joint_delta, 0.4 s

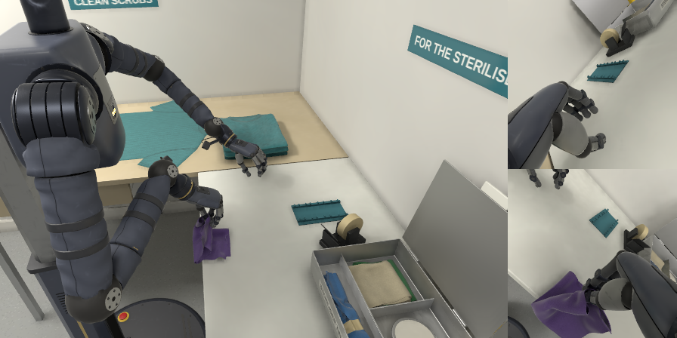R joints -5 23 -54 128 -20 -84 52, 314 -52 946, 0 0 -100, 100 8 0, 0, tips 14 39 126, 22 51 126, 3 49 126, -13 47 122, -27 49 109. L joints 47 54 -92 93 -36 -6 99, 517 180 912, 26 -23 -94, -70 63 -35, 34, tips 15 -22 124, 21 -71 126, 4 -72 125, -12 -72 122, -28 -74 109. Torso joints 881. Base. Camera 236 -794 1611, 23 80 -56, 96 -28 -1

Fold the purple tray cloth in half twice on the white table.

R513488515486533481489500t501515495i499491497m501495498r500500500l500501500 L501500499500500500500499t500500500i500500500m500500500l500500500 B500500500
